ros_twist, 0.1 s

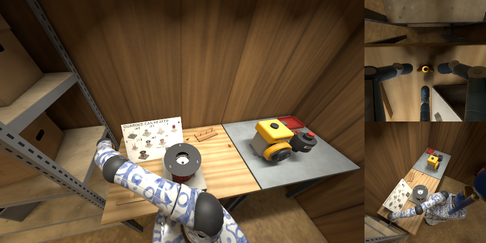R 611 286 30, 1 -1 -100, 64 -76 1, 52, tips 0 -34 136, 29 17 135, -30 17 135. Base. Camera 14 110 842, 65 -36 -67, -49 -87 0

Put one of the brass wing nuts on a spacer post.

twist: {linear: {x: 0.005, y: -0.004, z: -0.078}, angular: {x: -0.01, y: 0.00, z: 0.03}}
gripper: {position: 0.046}
thumb: {thumb_x: 0.000, thumb_y: 0.000, thumb_z: 0.000}
index: {index_x: -0.017, index_y: -0.007, index_z: -0.003}
middle: {middle_x: 0.016, middle_y: -0.014, middle_z: -0.003}
cmd_vel: {linear: {x: 0.000, y: 0.000}, angular: {z: 0.00}}
